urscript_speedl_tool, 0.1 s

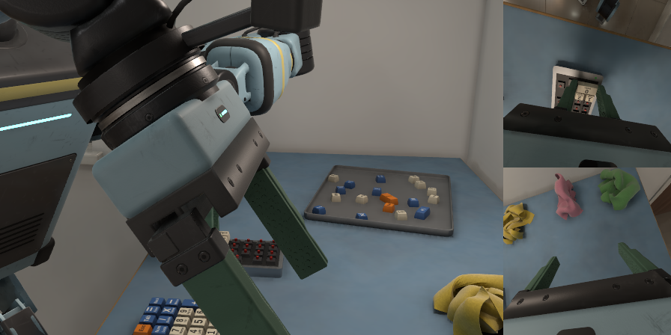R 26 153 261, 56 83 -9, -15 -1 -99, 110. L -61 327 762, 1 100 0, 11 0 99, 36. Base. Camera 363, 0 28 96, 100 -1 0

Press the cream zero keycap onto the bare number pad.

speedl(in_tool([0.000, 0.000, 0.000, 0.00, 0.00, 0.00]), a=5) # right
rq_move(0) # right
speedl(in_tool([0.000, 0.000, 0.000, 0.00, 0.00, 0.00]), a=5) # left
rq_move(182) # left
set_base([0.000, 0.000, 0.00])
